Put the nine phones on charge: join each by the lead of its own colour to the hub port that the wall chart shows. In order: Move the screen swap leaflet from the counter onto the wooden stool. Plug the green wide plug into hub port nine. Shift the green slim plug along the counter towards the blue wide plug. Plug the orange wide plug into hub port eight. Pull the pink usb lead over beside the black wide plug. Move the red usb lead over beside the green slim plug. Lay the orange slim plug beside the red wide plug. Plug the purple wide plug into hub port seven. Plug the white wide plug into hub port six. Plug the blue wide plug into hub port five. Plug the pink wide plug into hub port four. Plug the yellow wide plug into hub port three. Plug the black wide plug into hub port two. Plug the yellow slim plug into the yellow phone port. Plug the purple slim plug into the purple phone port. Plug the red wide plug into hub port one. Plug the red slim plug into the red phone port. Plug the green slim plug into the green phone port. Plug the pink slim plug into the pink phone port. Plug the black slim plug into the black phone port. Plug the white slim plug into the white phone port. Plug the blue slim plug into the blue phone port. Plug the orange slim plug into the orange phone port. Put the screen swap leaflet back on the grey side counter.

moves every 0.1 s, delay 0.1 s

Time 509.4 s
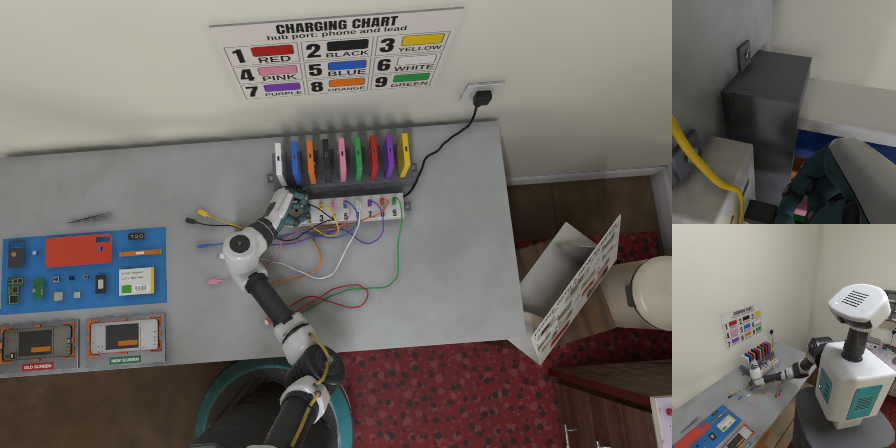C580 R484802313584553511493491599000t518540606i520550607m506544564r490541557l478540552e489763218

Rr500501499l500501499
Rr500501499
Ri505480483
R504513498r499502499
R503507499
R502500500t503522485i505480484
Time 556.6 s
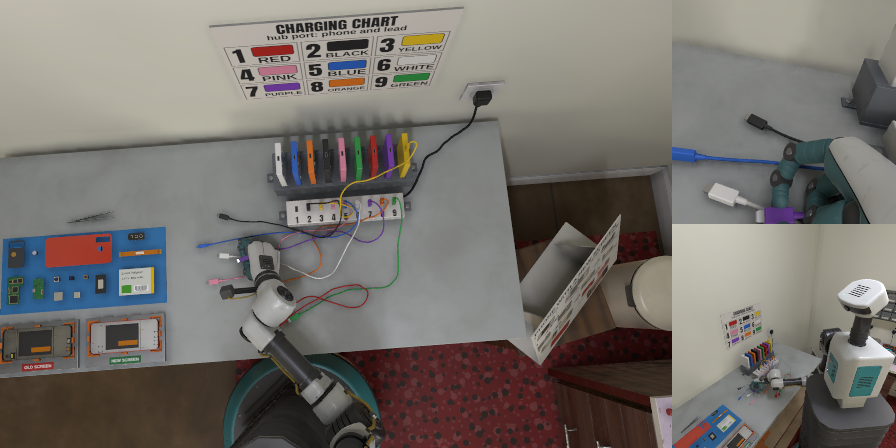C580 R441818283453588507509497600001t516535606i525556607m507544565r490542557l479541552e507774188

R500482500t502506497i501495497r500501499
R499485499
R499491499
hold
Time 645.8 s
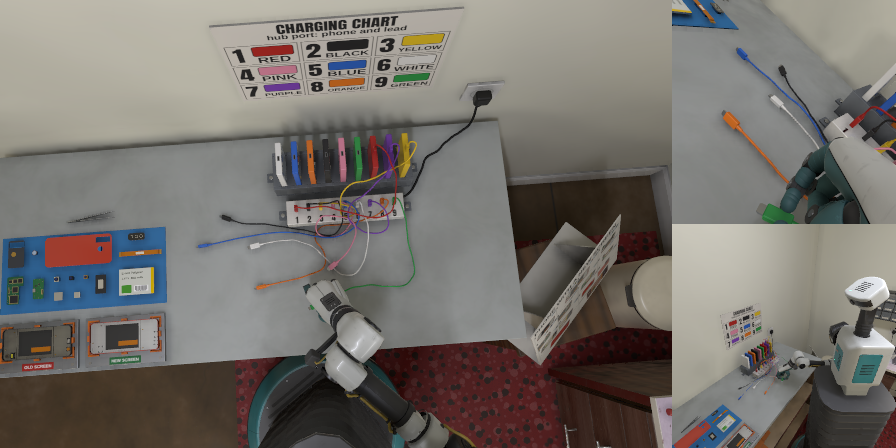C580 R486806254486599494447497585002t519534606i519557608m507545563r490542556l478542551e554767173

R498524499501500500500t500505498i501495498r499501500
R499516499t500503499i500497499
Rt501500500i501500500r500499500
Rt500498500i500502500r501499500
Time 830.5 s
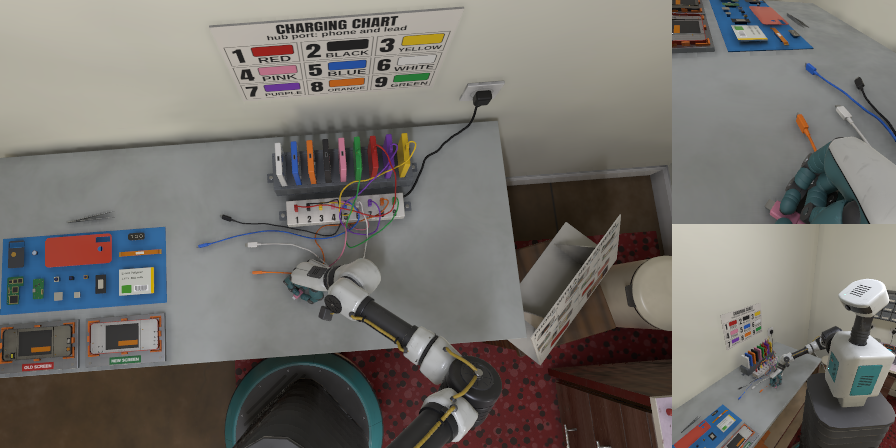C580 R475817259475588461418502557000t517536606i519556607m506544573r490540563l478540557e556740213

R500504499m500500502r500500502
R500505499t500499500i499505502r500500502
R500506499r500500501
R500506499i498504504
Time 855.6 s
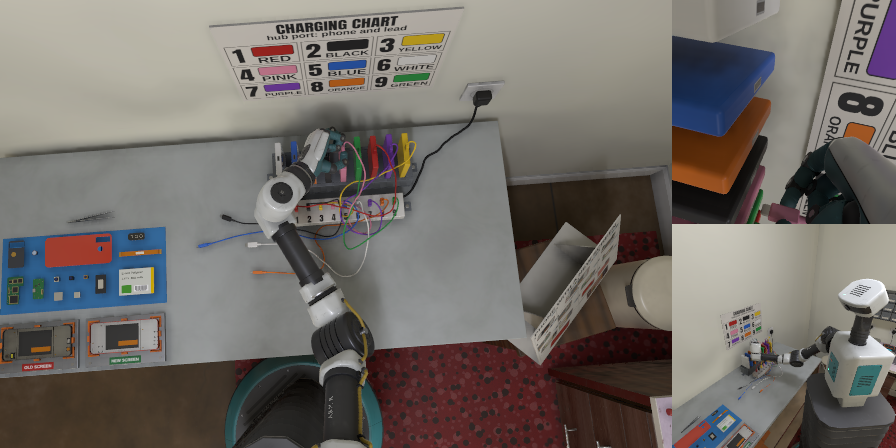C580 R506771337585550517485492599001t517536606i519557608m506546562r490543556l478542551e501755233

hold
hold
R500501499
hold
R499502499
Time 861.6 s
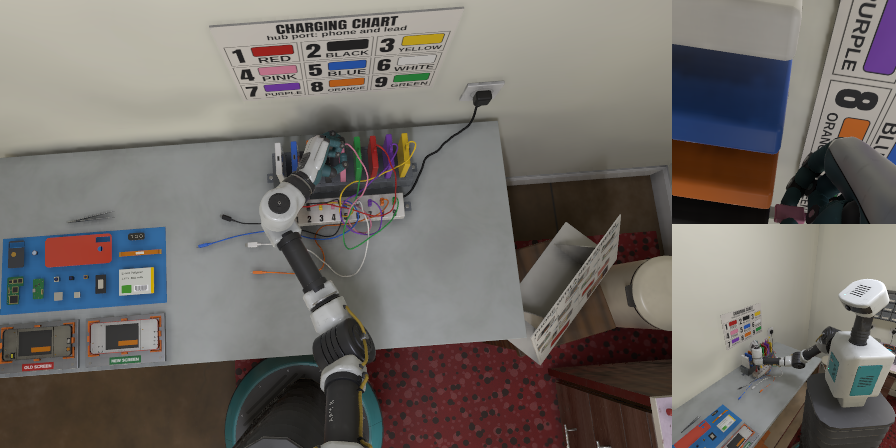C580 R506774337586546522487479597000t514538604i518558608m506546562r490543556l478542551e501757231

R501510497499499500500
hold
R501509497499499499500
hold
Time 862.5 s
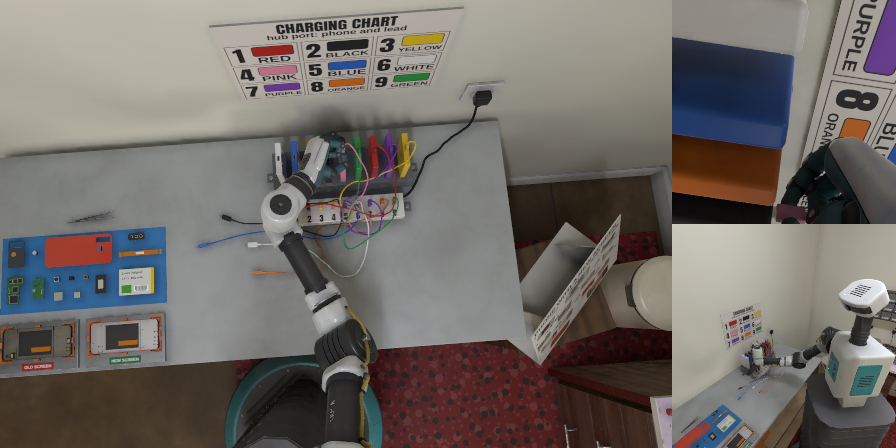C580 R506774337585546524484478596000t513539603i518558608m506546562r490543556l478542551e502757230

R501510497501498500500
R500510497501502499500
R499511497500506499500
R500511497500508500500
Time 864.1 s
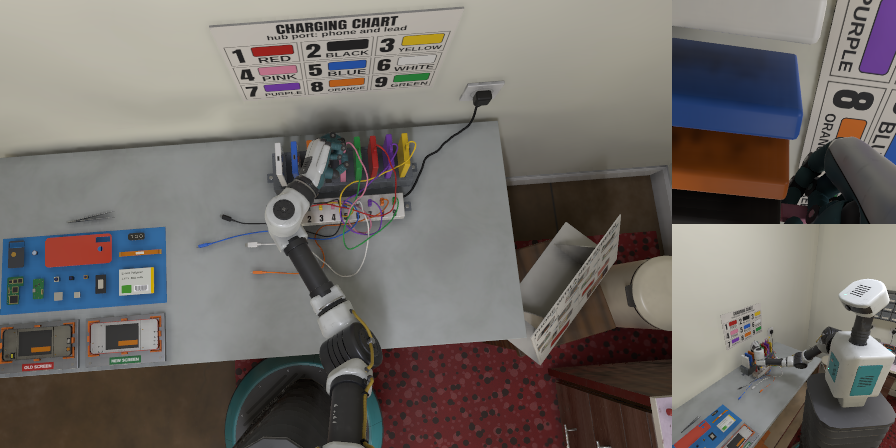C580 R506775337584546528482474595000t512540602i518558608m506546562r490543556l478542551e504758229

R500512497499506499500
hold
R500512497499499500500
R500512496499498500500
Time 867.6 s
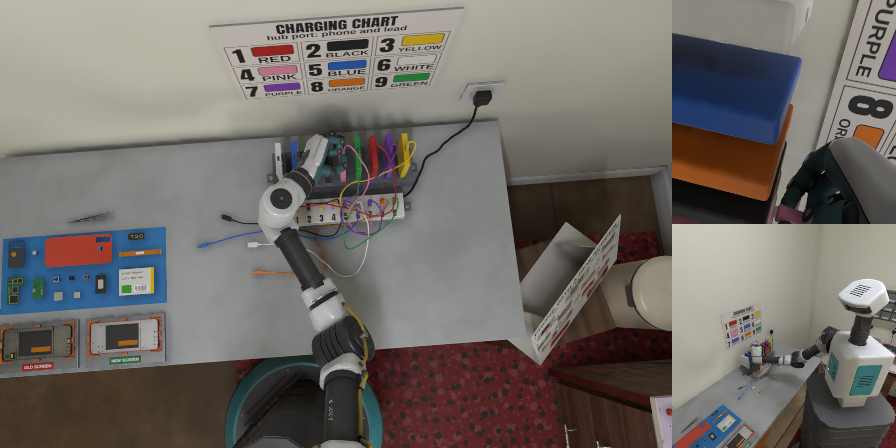C580 R506775337586548519484490598001t516535606i518558609m506544568r490542560l479541555e501756232

R500501500m500500502
R500500500r500499501l500500501
R500498500i500497499
Rm500500501r500500501
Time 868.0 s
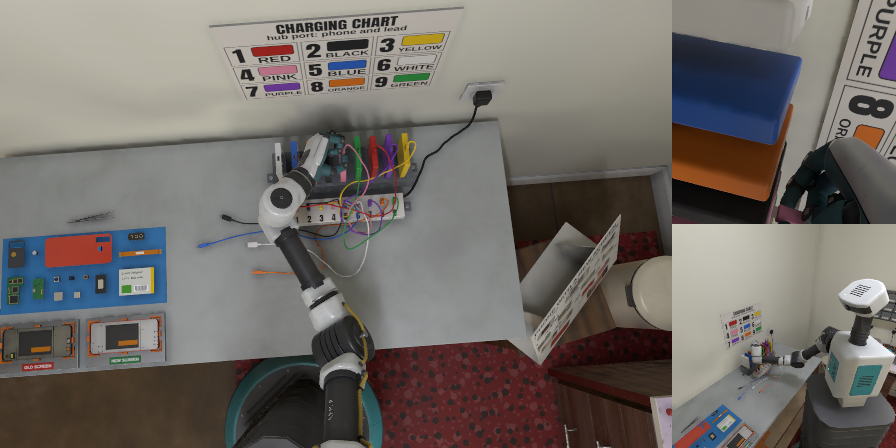C580 R506774337586548519484490598001t516535606i518558609m506544570r490541562l478540556e501756232

R500498500l501500501
R499497499
Rm500500501
hold
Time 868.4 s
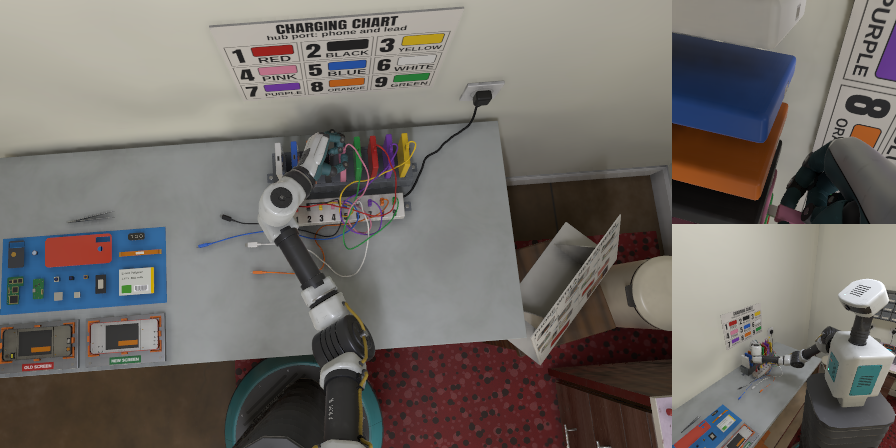C580 R506773337586548519484490598001t516535606i518559609m506544570r490541562l479540557e501756232

Rr500500501
hold
hold
hold
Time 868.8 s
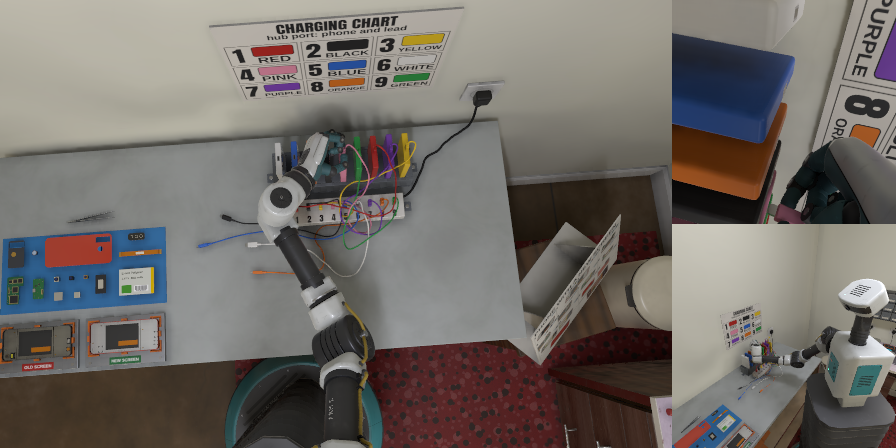C580 R506773337586548519484490598001t516535606i518559609m506543571r491541563l479540557e501756232

hold
Rt501505498i501495497r499500499
R500499499t501506497i501493496m500500497r499500497l500500498
R500497499t501506497
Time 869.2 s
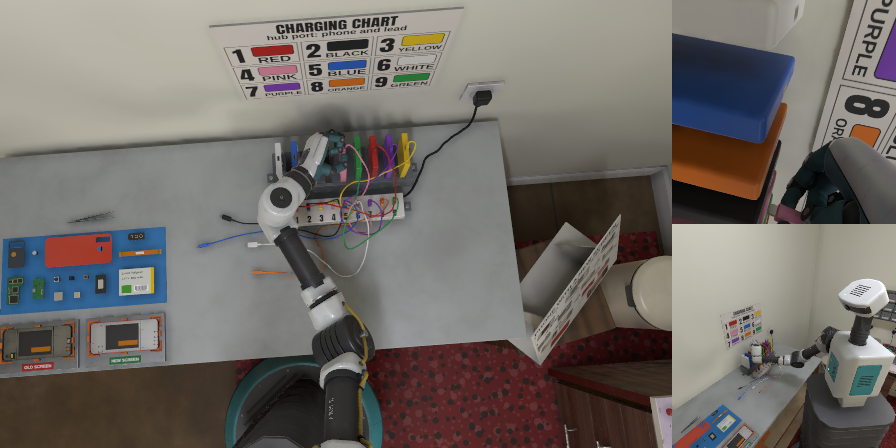C580 R506773337586548519484490598001t516535606i518558609m506543571r490541563l479540557e501756232

R500494499i501494497m500500497r500500497l500500498
R500492499m500500497r500501497l500501498
R499490500m500500497l500501498
R499490499
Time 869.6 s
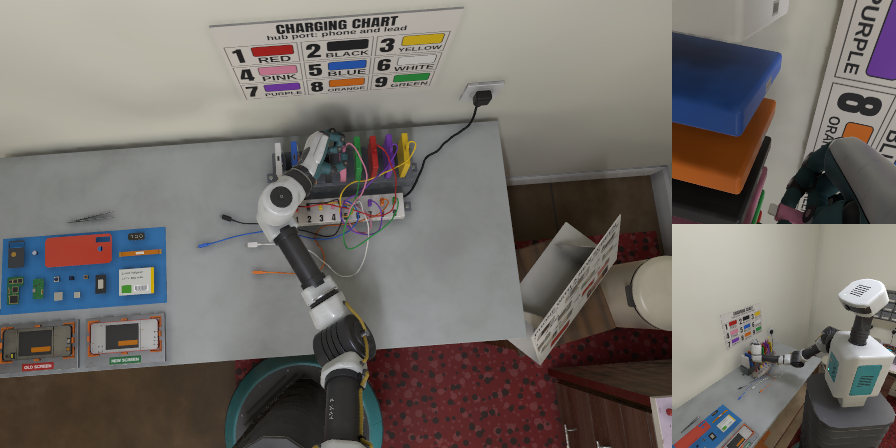C580 R506771337586548519484490598000t516536605i518558609m506543566r490541559l478541554e501756232

R499494499t500506498m500501498r500501498l500501498
R500498499
hold
Rm500501499r500501499
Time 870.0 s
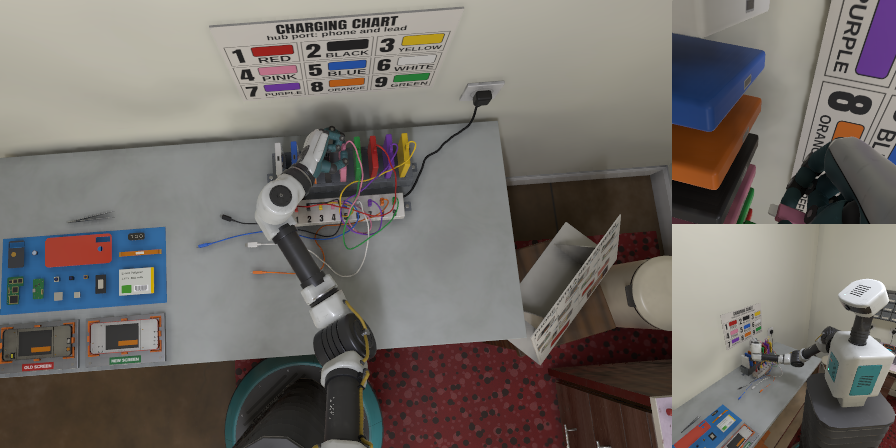C580 R506768337586548519484490598000t516536606i518558609m506544564r490542557l478542552e502755233

R499500497
R497497489499500501500
R495495480498499503500
R494492475498498504500
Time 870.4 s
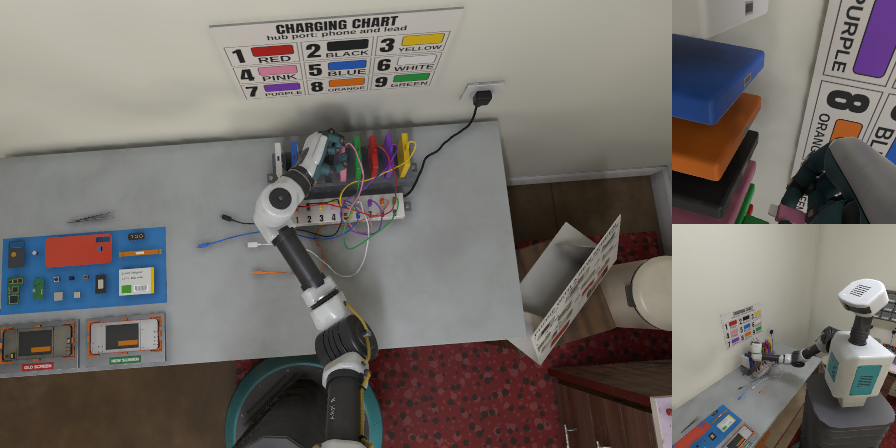C580 R505768334585549519484490598001t516536606i518558609m506545563r490543556l478542551e502756232

R494492473497498504500
R493492472497498504500t501506497i501493497
R492493473497498505500t501508496
R489497473496498506500t501509496i502491496
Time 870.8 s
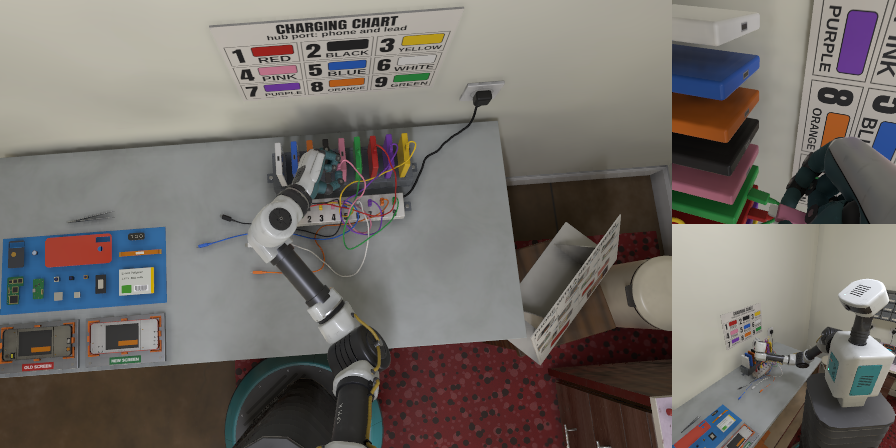C580 R502765323581555520481493598001t515536606i518558609m506545563r490543556l478542551e508759227

R486502472495497507500t501510495i502490495
R482506472495497508500t502508496i502491495l500500499
R480508471494496509500t502505498i501494497m500500499
R480508471494496509500
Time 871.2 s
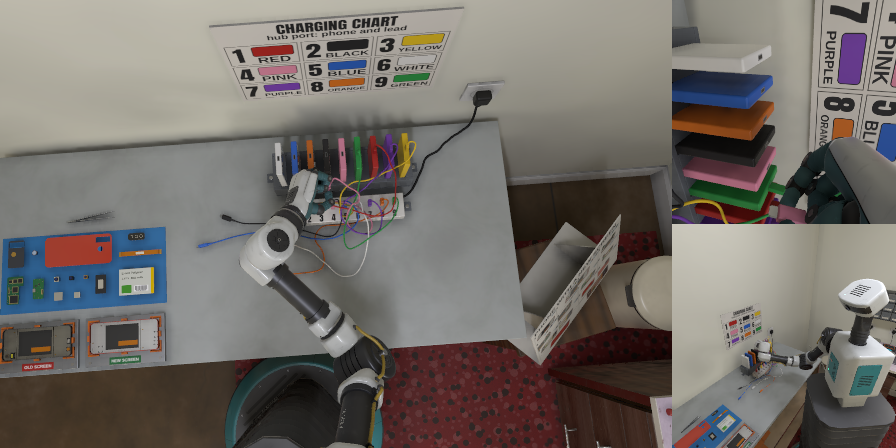C580 R495766312573565519477497597000t515537605i519558609m506545563r490543556l478542551e511762222

R481509471494496509500
R481511472493495511500
R482513474492494512500
R483516475490493515500t501507497i501493496
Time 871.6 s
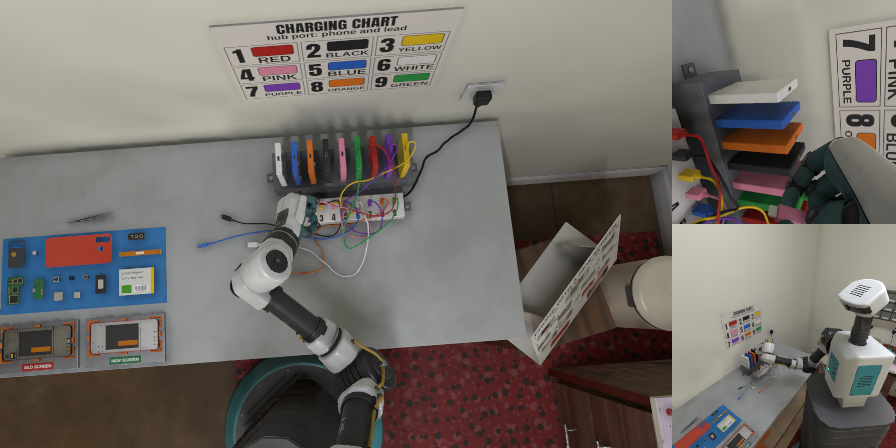C580 R487770300561577518470502595000t515536605i519558609m506545562r490543556l478542551e511765216

R484519476489493517500t501505498i500494497
R485520476489492518500t501506497i501493496
R485520477489492518500t501508496i501492495
R485520477488492518500t502509496i502491495
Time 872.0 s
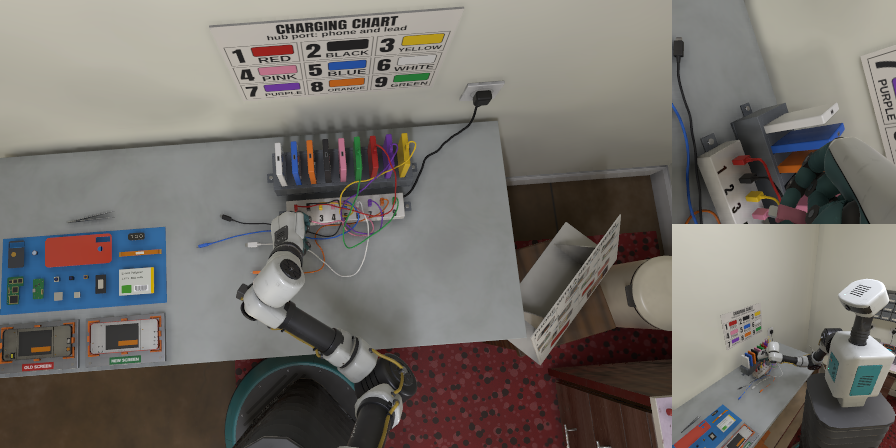C580 R478780289536593510457508590000t515536605i518558609m506545562r490543556l478542551e526763212

R484521477488491518500t502510495i502490494
R484521477488491518500t502511495i502489494
R485521477489492518500t502511494
R491521479490493517500i502488494
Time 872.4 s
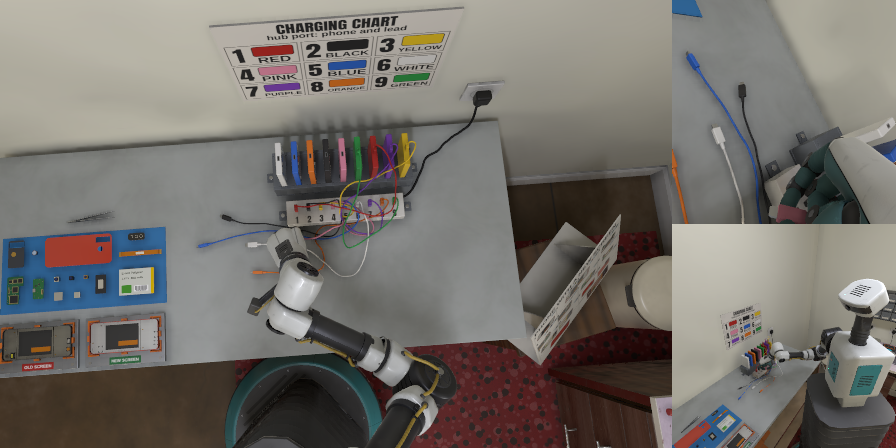C580 R472788280515599498445510583000t514537605i518558609m506545562r490543556l478542551e539755212

R498522480491494514500
R503523481492495513500t504510496i502488492
R506524481493495512500
R507524481493495511500
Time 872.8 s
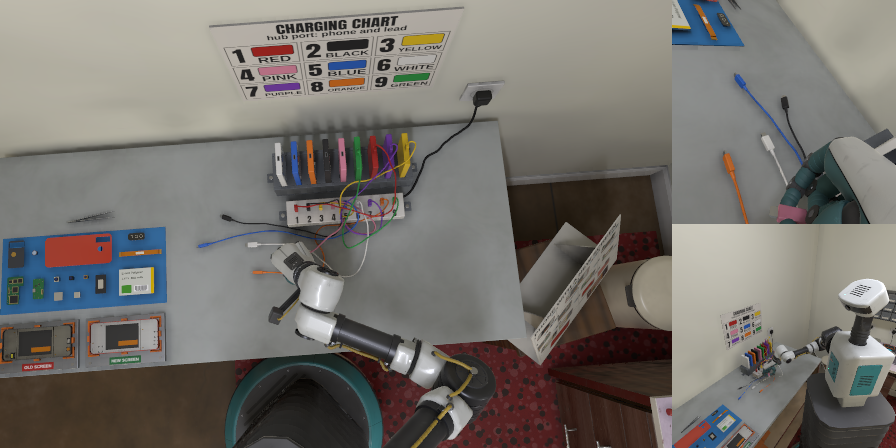C580 R471797271495599486436507577000t515537604i518558609m506545562r490543556l478542551e554742213

R507525481493495511500t503508497i502489494
R507525481493495511500t503505499i502493496
R507524482494495511500t502504499i501494496
R504521486496497508500
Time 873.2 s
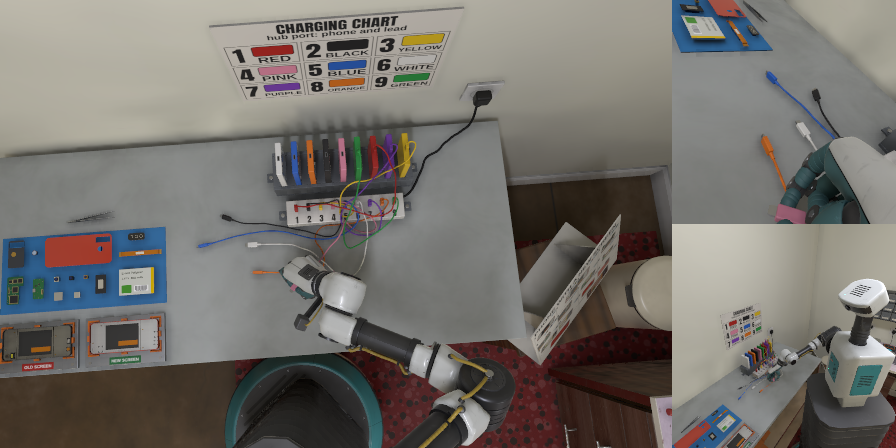C580 R473807262481595475430504571001t517536606i518558609m506545562r490543556l478542551e561734212

R501517492497498504500
R499515496t501506498i501494497
R498514498
R497513498500500500500
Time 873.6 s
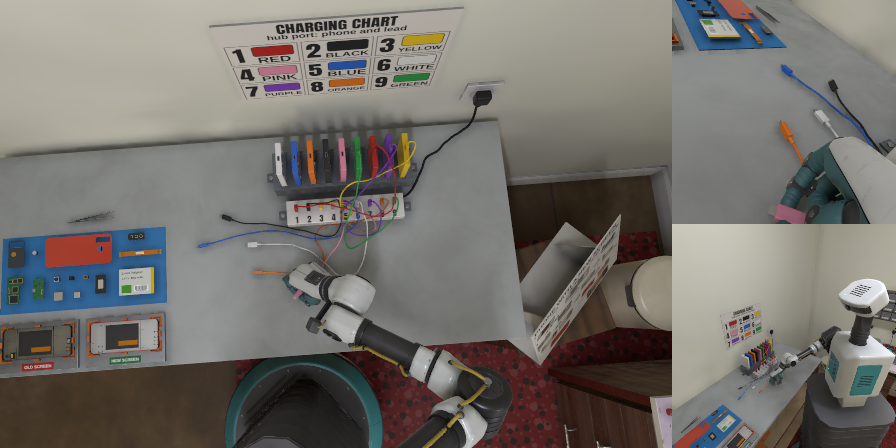C580 R474813259476593472428502569001t517535606i518558608m506545562r490543556l478542551e560737208

R497512499
R498508499
hold
hold
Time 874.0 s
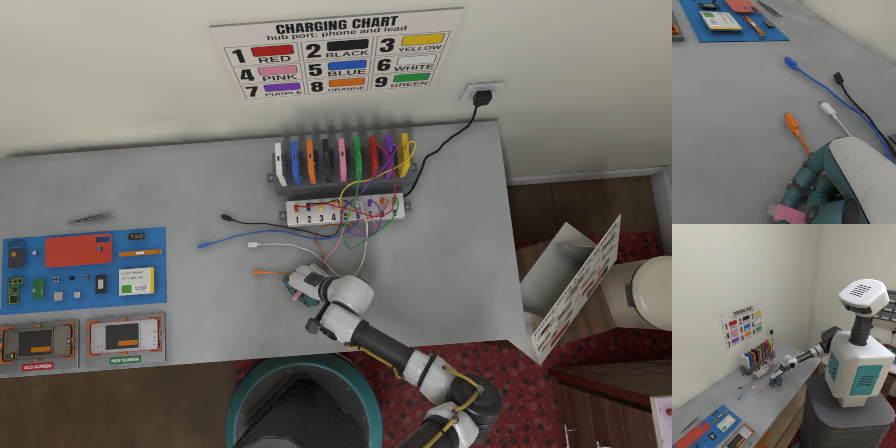C580 R473817259476593472428502569001t517535606i518558609m506545562r490543556l478542551e557743205

hold
R499503500
R499506500
R499506500
R499505499t501505498i501495498
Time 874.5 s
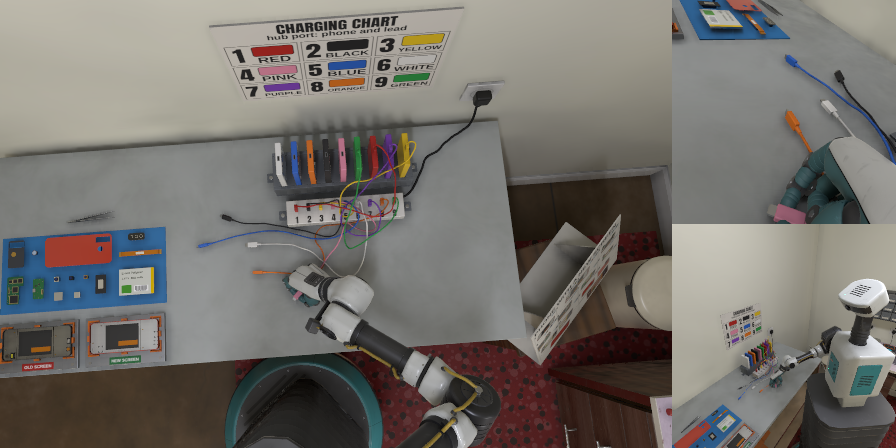C580 R473818259476593472427502569001t517535606i518558609m506545562r490543556l478542551e557744204

Rt500502499i500498499
Rt500499500i500501500
Rt500497501i499504500
Rt500497501
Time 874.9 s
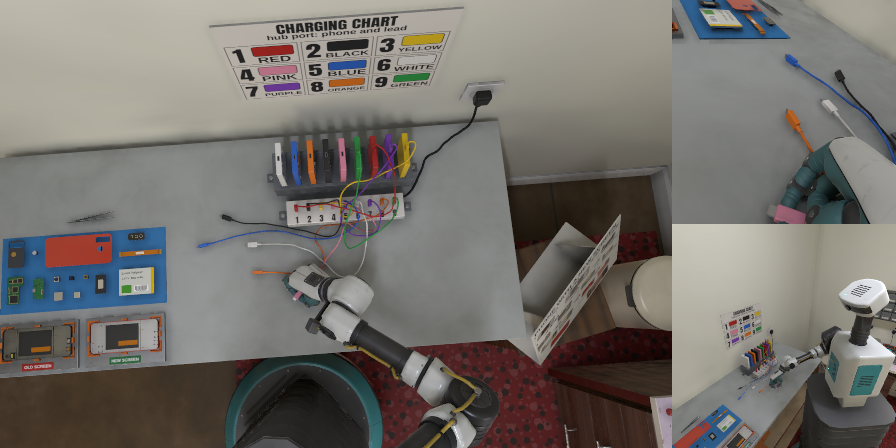C580 R473819259476593472428502569003t516534606i518558608m506545562r490543556l478542551e556745203

hold
Rt500498500
Rt500498500
Rt500498500i500502501
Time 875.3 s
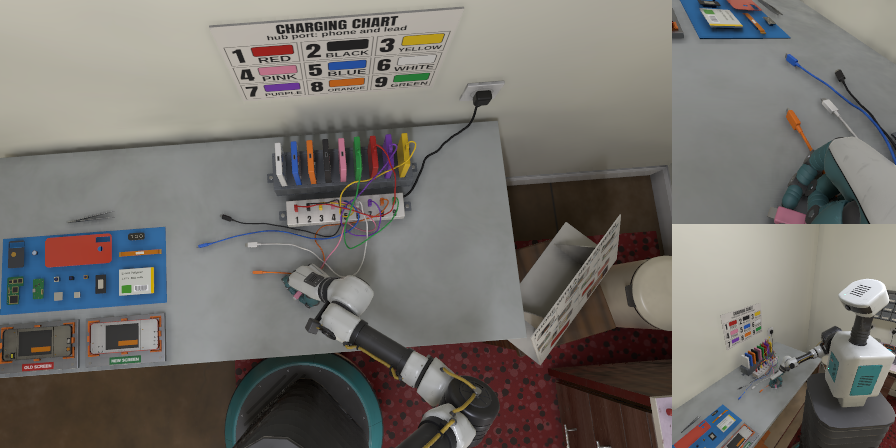C580 R473819259476593472427502569006t516532606i518561608m506545562r490543556l478542551e556745203

hold
Ri499502502
hold
hold
Rt500502500
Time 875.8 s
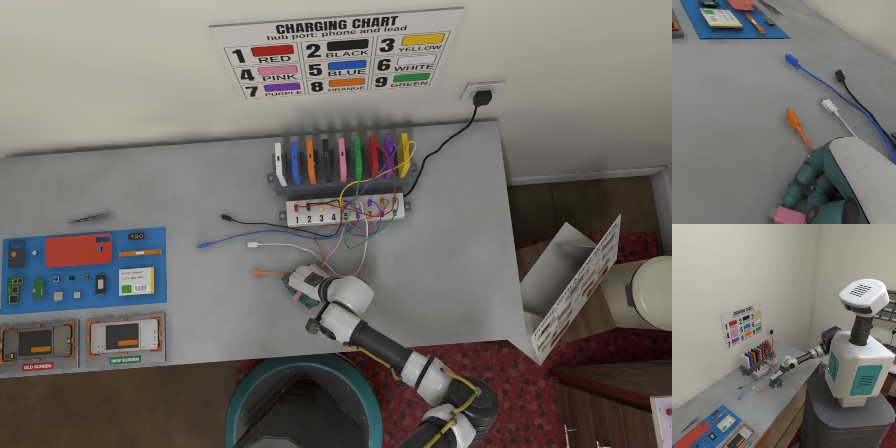C580 R473819259476593472428502569007t516531606i518561608m506545562r490543556l478542551e556745203

R500502500t500501500i499503502
R501500502t500501500
R503500504499499501500
R505501507496498504500i499502501
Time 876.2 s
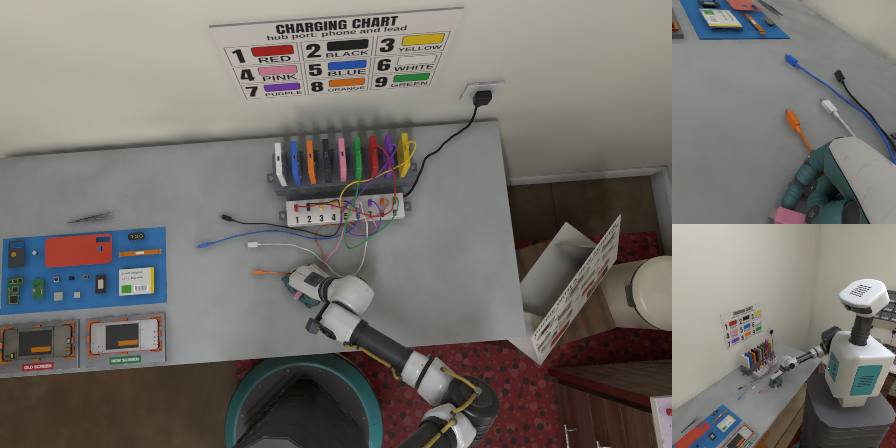C580 R474819259476593472427502569006t517532606i518562609m506545562r490543556l478542551e556745204

R507502509494497506500
R507502510493497507500i500501500
R505502508495497506500
R502503504
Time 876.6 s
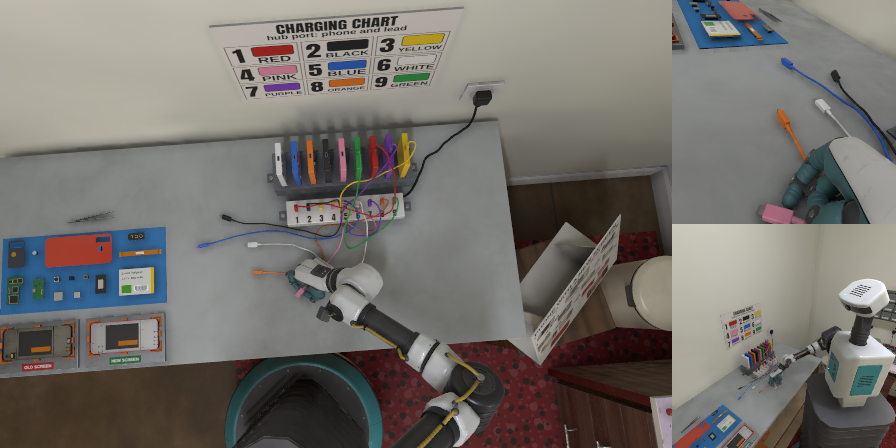C580 R476818263469588463425501566007t516532606i518563609m506545562r490543556l478542551e557739213

R500504501t500501500
Ri499500500
hold
hold
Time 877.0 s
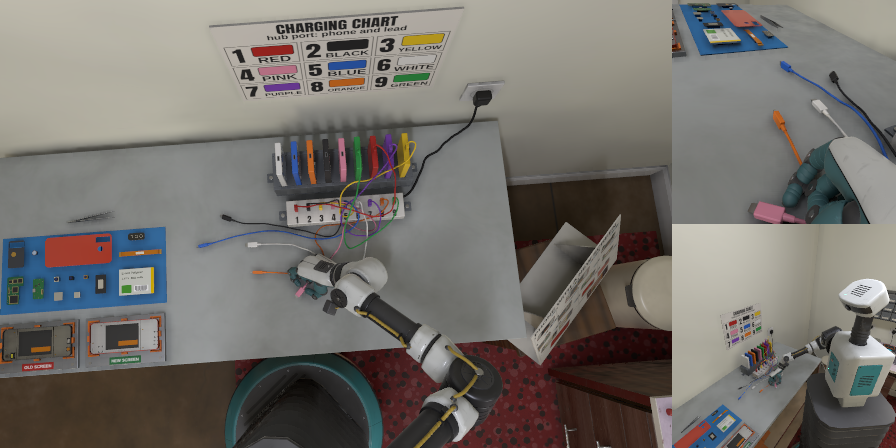C580 R477819263468587462424500565006t517533606i518562608m506545562r490543556l478542551e556739213

Ri500500501
Rt501504500i501495500m500498512r500497510l501497509
hold
Ri500494499
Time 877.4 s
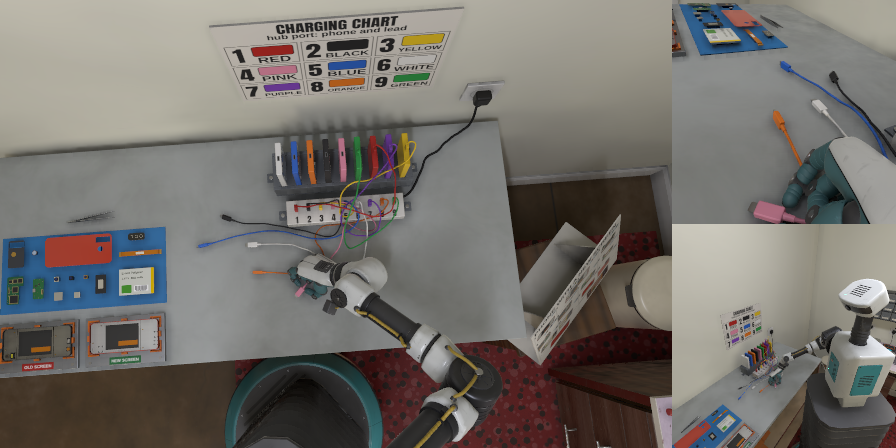C580 R477819263468587462424500565005t517533606i518561608m506544565r490542558l478541552e556739213

Ri500495500
Rt500499500i500498499
Rt500504497i501493496m500500498r500501498l501501498
Rt501510494i502489493m500500497r500500497
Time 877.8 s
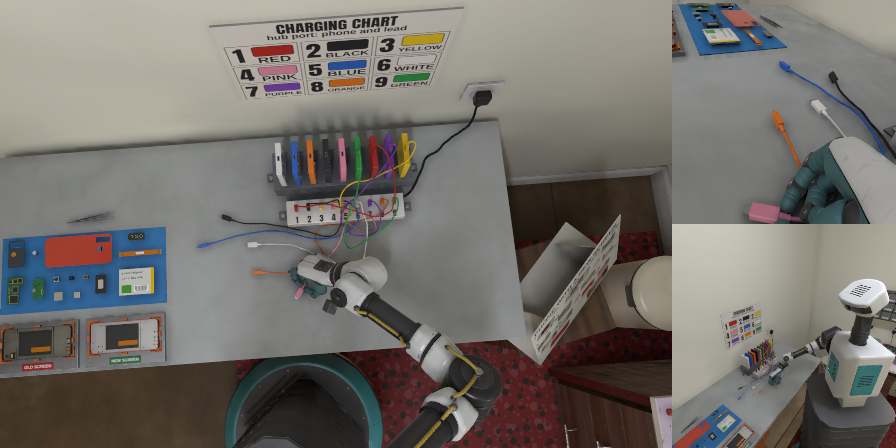C580 R477819264468587462424500565000t518535606i518557608m506543574r490540566l478539559e556739213

Rt501512494i502488493m500500497r500500497l501500497
Rm500500497r500500497l500500498
Rm500500497r500500497l500500498
Ri499487492m500500497r500500497l500500498
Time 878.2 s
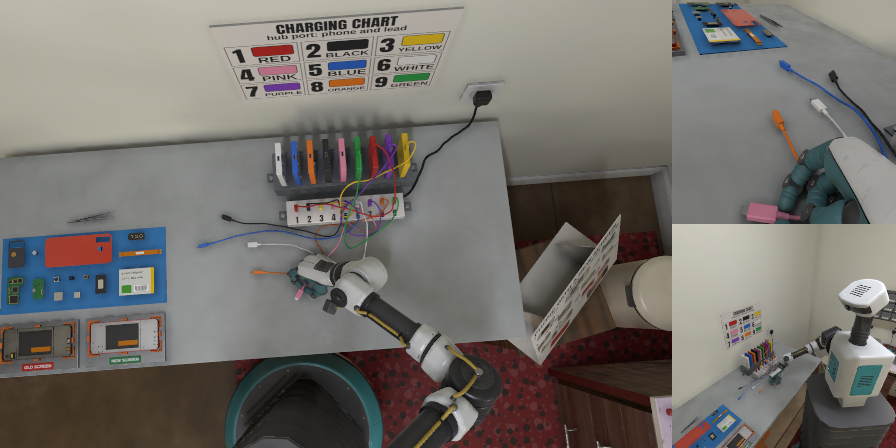C580 R477819263468587462424500565000t518535606i523558609m507543570r490540562l479539556e556739213

Rm500500497r500500497l501501498
hold
Rm500500497r500501497l500501498
hold
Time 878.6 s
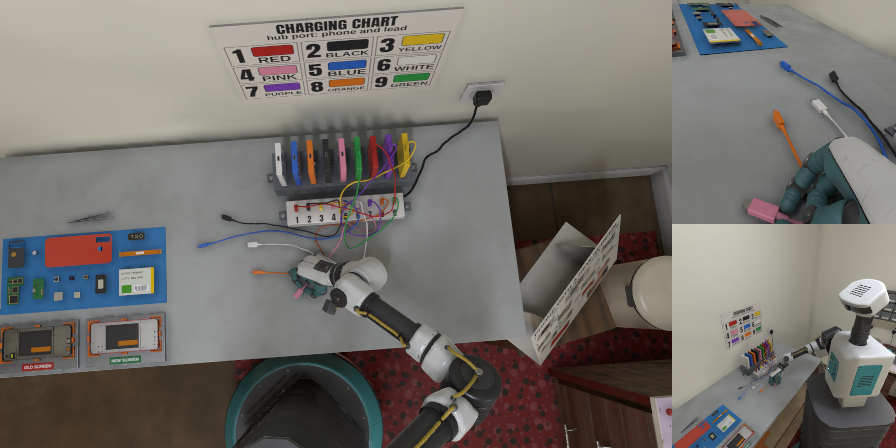C580 R477819263468587462424500565000t518535606i518557608m507543567r490540559l479540554e556739213

hold
Rt502516491i503484490m500501498r500501499l500501498
R500501499
Rt502517490r499501499
R499499499i503483489m500501499r499501499
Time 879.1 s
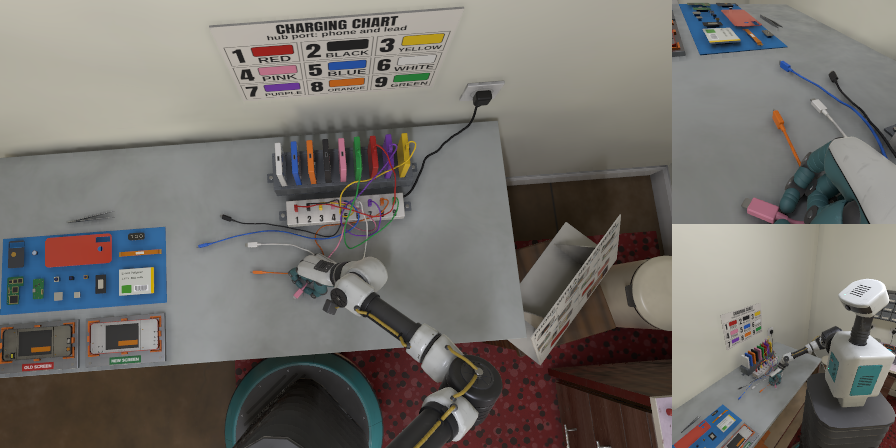C580 R477819263468587462424500565000t518536606i519557608m507544563r490542557l478542551e556739213

R499498499t501513493i502486492
R499497499t500509496i501490495m500501499r500501499
R499496499t501508496i502491495r500501499
R499495500499500500500i502491494
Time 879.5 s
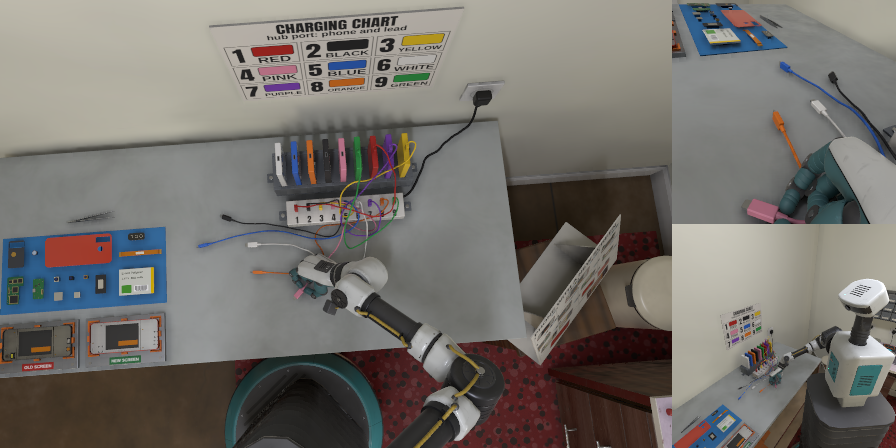C580 R477818263468587462424500565000t518536606i518557609m507545562r490542556l478542551e557738214

R499494500
R499492500t501505498i501495498
R499491500t500505498
R499492499
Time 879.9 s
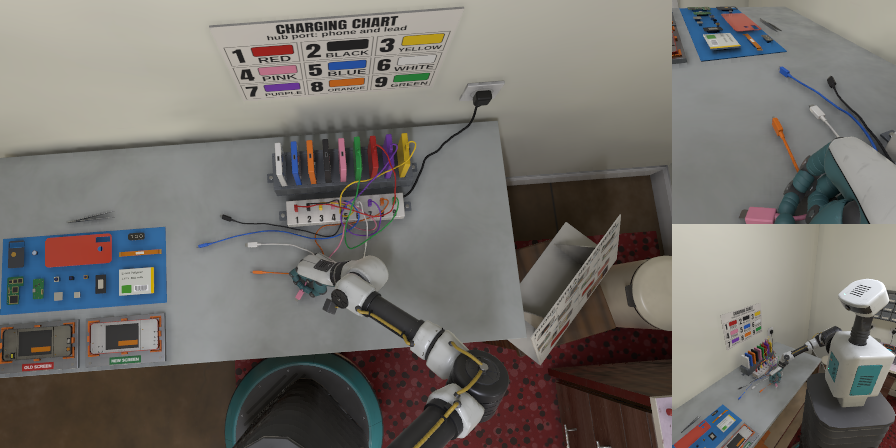C580 R477815263468587462424500565000t518540604i520551606m507545562r490543556l478542551e558734216

R499496499t500506497i500494497
R499499499
hold
Rm500500501
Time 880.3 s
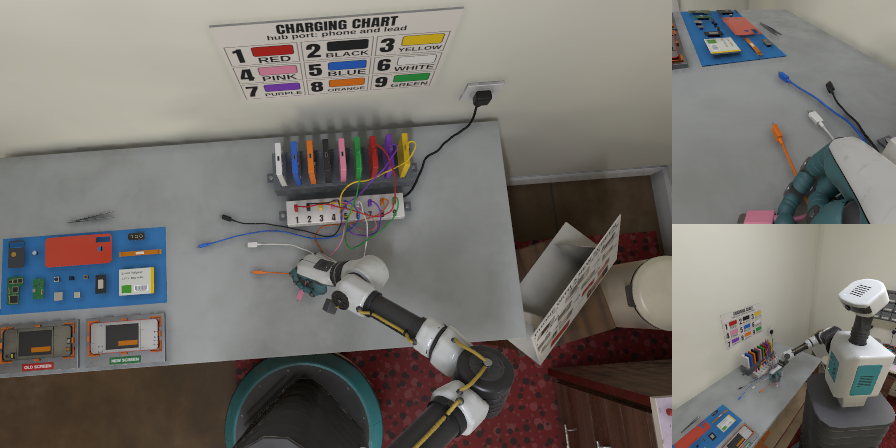C580 R477812263468586462424500565000t518540605i519551607m507545562r490543556l478542551e560730218

Rt501507497
hold
Ri501494497
R498502500
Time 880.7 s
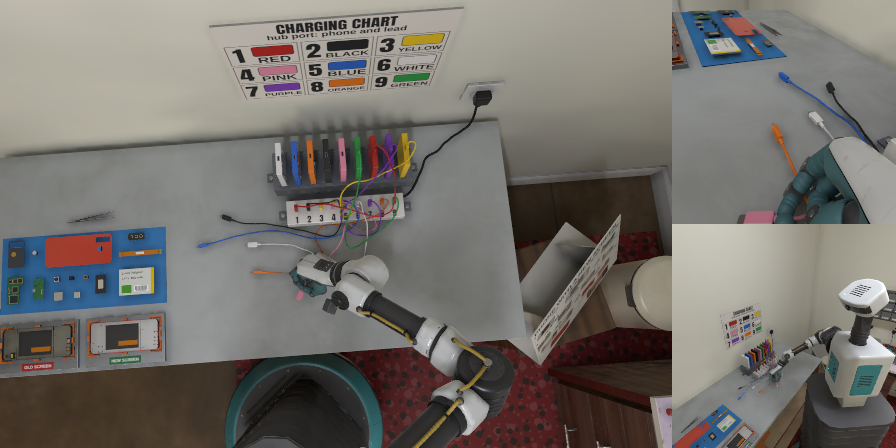C580 R477812263468586461424500565000t518541605i519551607m507545563r490543556l478542551e560730218

hold
R499501500
hold
hold
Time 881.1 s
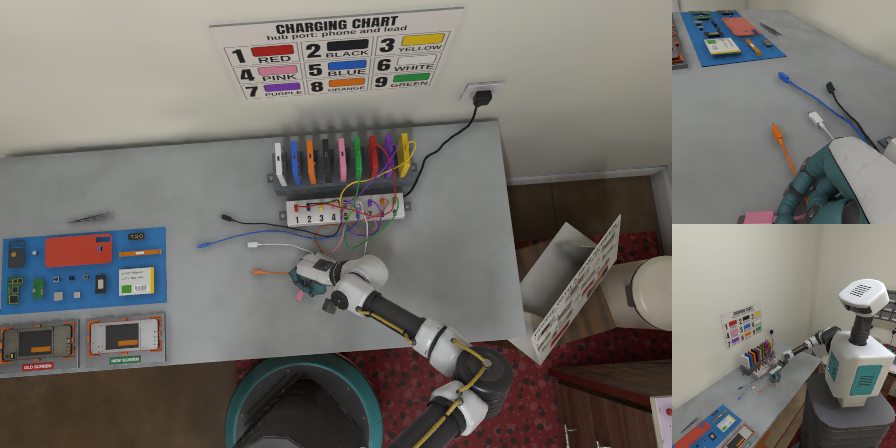C580 R477813263468586461424500565000t518540605i519551607m507545563r490543556l478542551e559731218

hold
R496493504503502497500
R493485508505505494500
R490481510506506492500
R490480511507506491500t501508496i502493496
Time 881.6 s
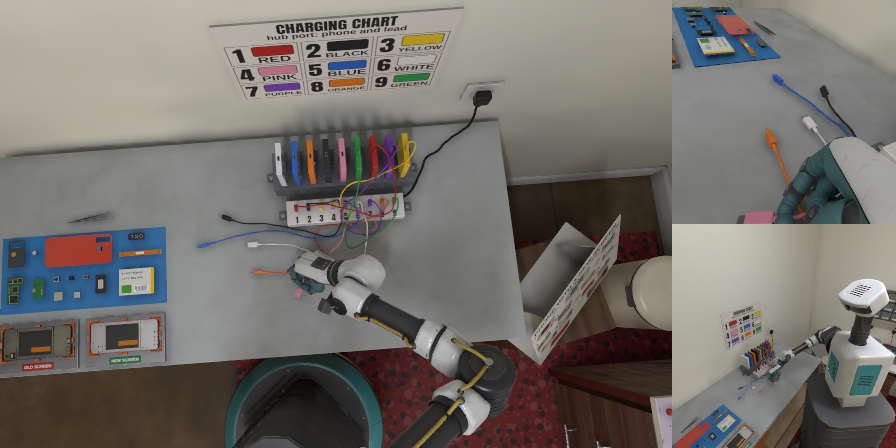C580 R476809265470589466426501567000t518540605i519551607m507545563r490543556l478542551e560729218

R492479514508507491500t501507496
R494479516509508490500
R495479518510509488500t501509495i502492495
R495477520511510487500t501510494i502490494
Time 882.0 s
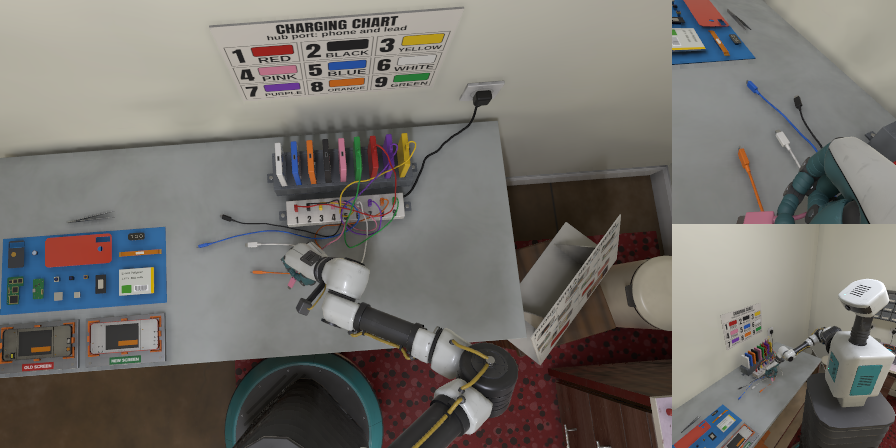C580 R473801271480596478433503574000t518541606i519550607m507545563r490543556l478542551e560727219

R496476521511510487500t502512493i503489493
R497477520511510487500t503514492i503488492
R499478520511510486500t503516490i503486490
R502479519511510486500i503485490
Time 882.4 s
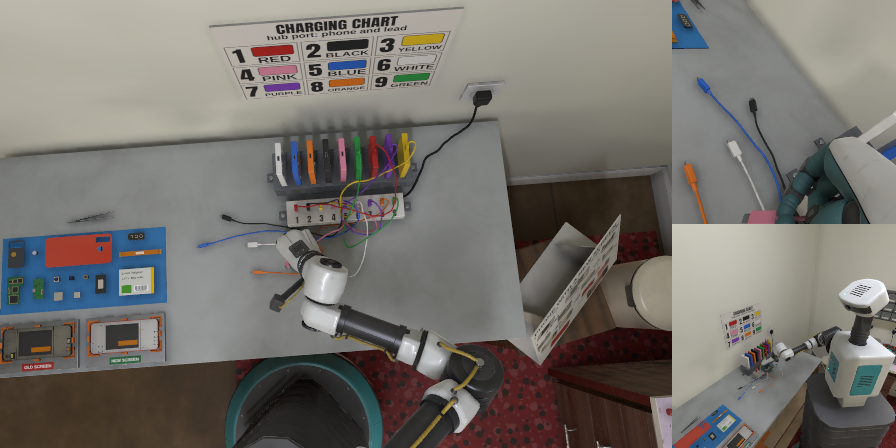C580 R473791281497600495445503584000t517540606i519550607m507545563r490543556l478542551e555737218

R507481518511510485500t503516489
R511482518512510485500t503517489i503485489
R513483519512510485500
R513483519512511485500
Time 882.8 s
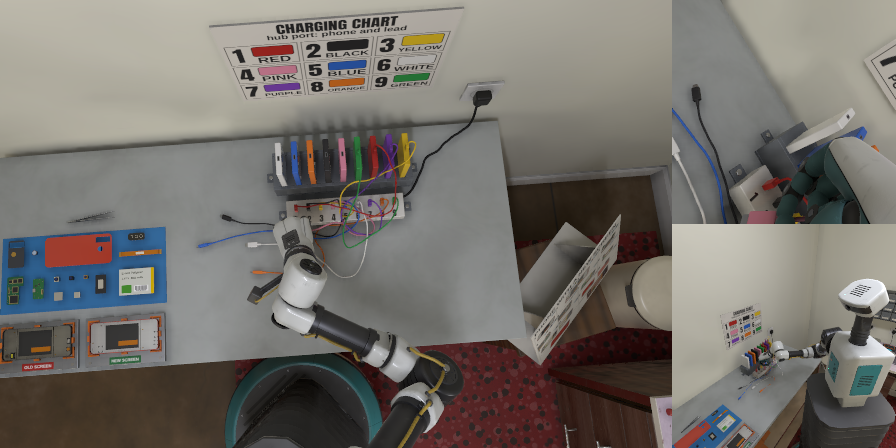C580 R477782290517598510459498591000t517541606i520550607m507545563r490543556l478542551e540754214

R512483518511511485500
R512484518511510485500
R512486518510509486500
R512489517509507488500
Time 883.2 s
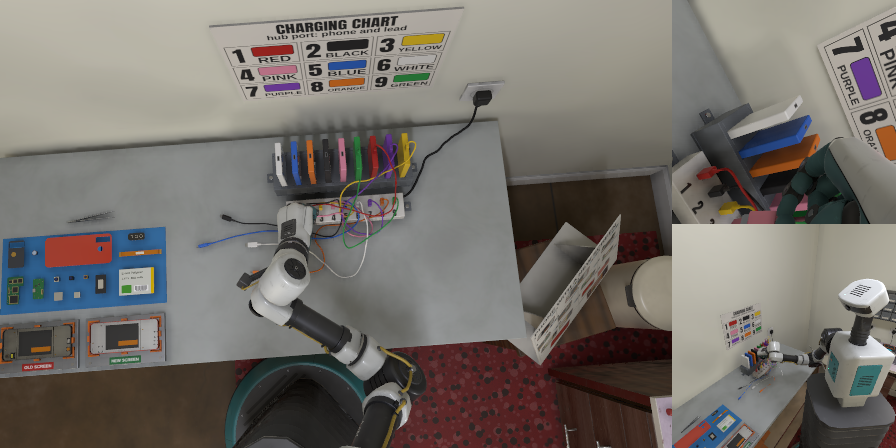C580 R483774298539590520473490596000t517541606i520550607m507545563r490543556l478542551e524763213

R511490517508507489500
R512491517507506490500t503515490i503487490
R511491518507506491500t502511494i502490494m500500499
R512491518507506491500t502508496i501493496
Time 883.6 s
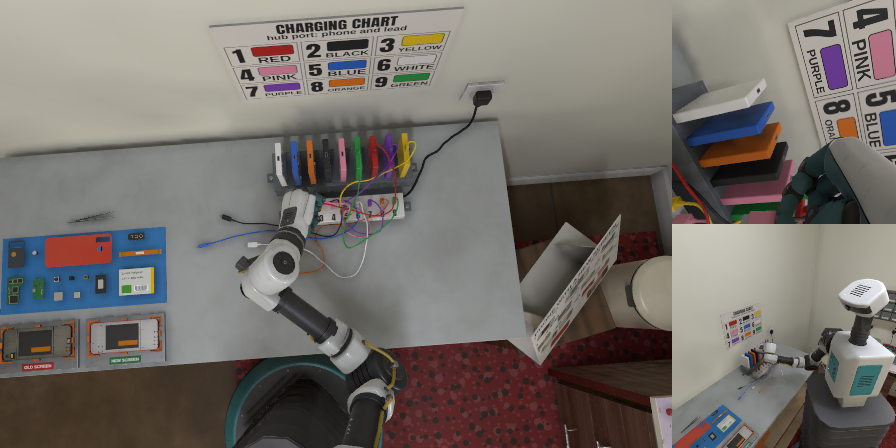C580 R490768307557579525482482597000t517541606i520550607m507545563r490543556l478542551e516764217

R511492516507506492500
R509493513506505493500
R505496507
R501499502t502509495i500493495
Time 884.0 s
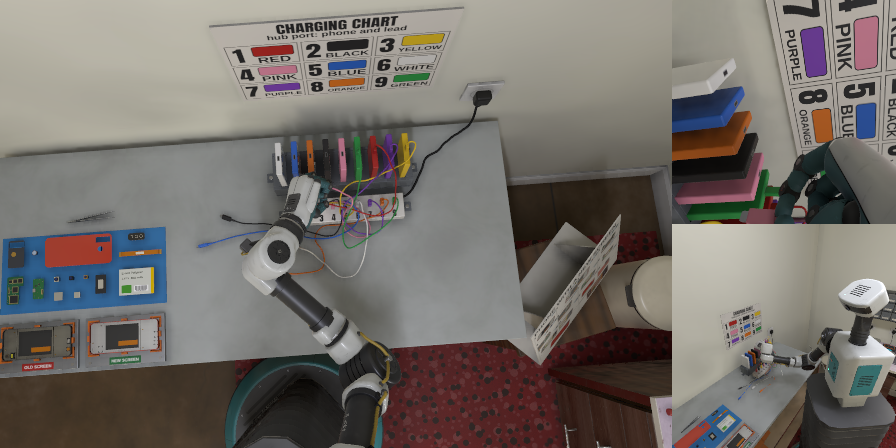C580 R494764313566570527487476596000t517541606i521549608m507545562r490543556l478542551e513763219

R499501500501500500500t502509495i500492495m500500501
R499501499t502511494i501490494
Rt503513492i502488492
Rt503511494i502491494r500500501
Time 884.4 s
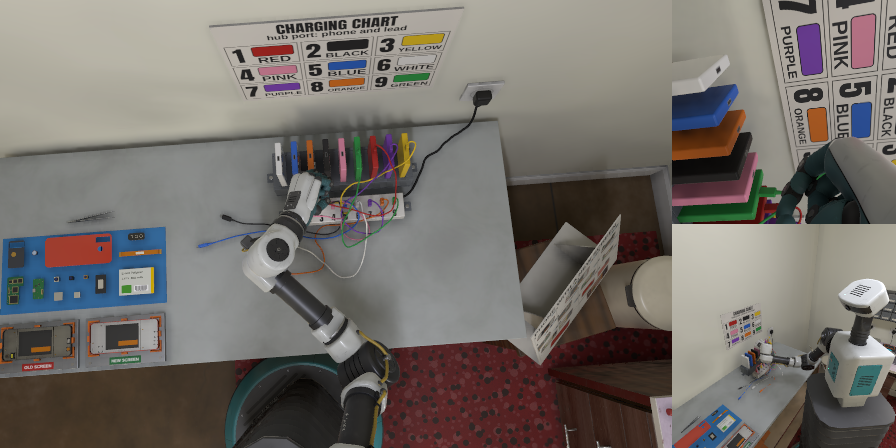C580 R495764314567569527487475596000t516541606i520550608m507545563r490543556l478542551e513763219

Rt503511493m500499501l500500501
Rt503512493i502490493m500499502r500499502
Rt503513492l501499502
Rt503509494i502493494m500501498r500501498l500500499
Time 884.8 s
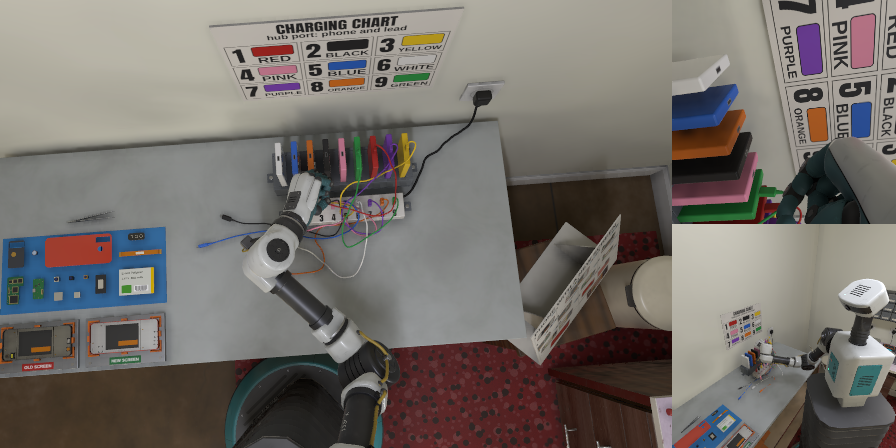C580 R495764314567569527487475596000t516541606i519550608m507544564r490542557l478542552e513763219

Rt502505497i501497497m500500497r500501498l500501498
Rt502502498i501500498m500500497r500501498l500501498
Rt502501499i501500500m500500501r500500501l501500500
Rm500500503r500499502l501499502
